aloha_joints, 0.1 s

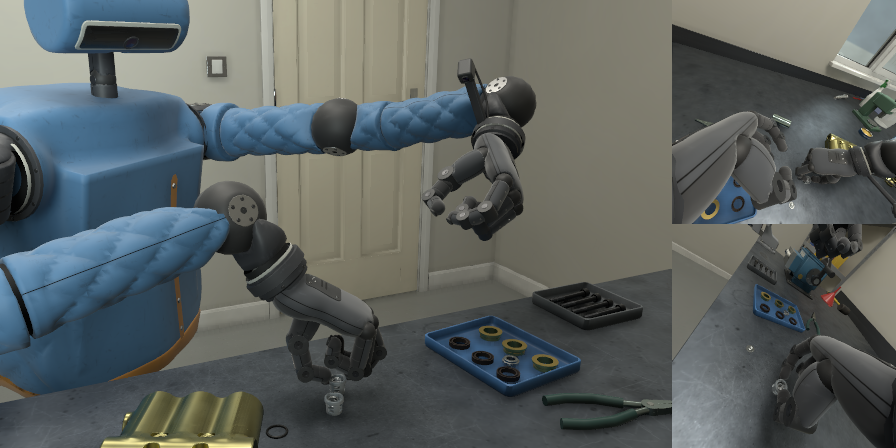R joints 81 56 -69 118 -121 70 -138, 548 -208 15, 2 1 -100, 93 36 2, 6, tips 16 29 108, 25 59 109, 6 45 63, -14 42 56. L joints 102 -6 -60 22 113 -80 10, 630 -93 176, -62 -53 -58, -74 64 20, 11, tips 17 -27 107, 26 -65 109, 6 -43 75, -13 -40 67. Torso joints 270. Camera 757 -779 365, -34 90 -27, 94 35 0
[1.779, -0.107, -1.047, 0.383, 1.971, -1.402, 0.181, 0.11, 0.017, -0.027, 0.107, 0.026, -0.065, 0.109, 0.006, -0.043, 0.075, -0.013, -0.040, 0.067, 1.420, 0.975, -1.208, 2.067, -2.108, 1.224, -2.413, 0.06, 0.016, 0.029, 0.108, 0.025, 0.059, 0.109, 0.006, 0.045, 0.063, -0.014, 0.042, 0.056, 0.270]

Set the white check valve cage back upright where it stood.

[1.779, -0.108, -1.047, 0.382, 1.971, -1.402, 0.181, 0.11, 0.017, -0.027, 0.107, 0.026, -0.065, 0.109, 0.006, -0.044, 0.074, -0.013, -0.040, 0.067, 1.420, 0.974, -1.208, 2.066, -2.109, 1.224, -2.413, 0.00, 0.018, 0.035, 0.105, 0.025, 0.053, 0.106, 0.006, 0.045, 0.063, -0.013, 0.042, 0.056, 0.270]
